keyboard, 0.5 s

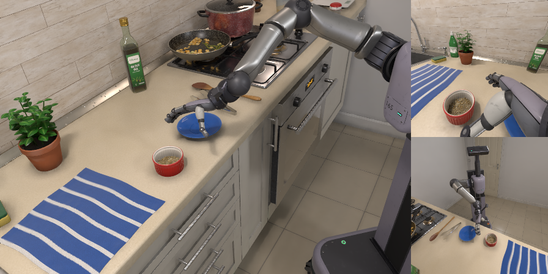R -107 592 827, -43 70 -57, -80 -2 59, 81, tips 12 -31 89, 18 110 89, 3 111 91, -11 111 87. Camera 695, -5 60 80, 100 8 0

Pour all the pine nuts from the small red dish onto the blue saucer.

> a5 f6 w2 i1
